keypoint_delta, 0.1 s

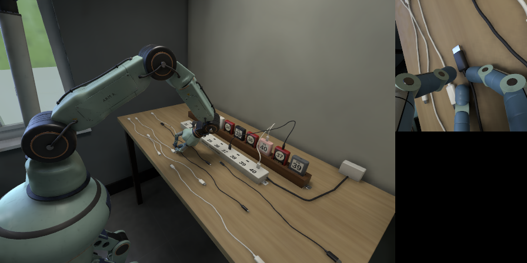R -85 536 828, -63 71 33, 62 71 -33, 15, tips 0 -15 147, 13 8 146, -14 10 147. Base. Camera 556, 2 48 88, 100 -3 0

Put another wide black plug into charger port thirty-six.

R492502491512498526514504517t500500500i500500500m497504502 B500500500
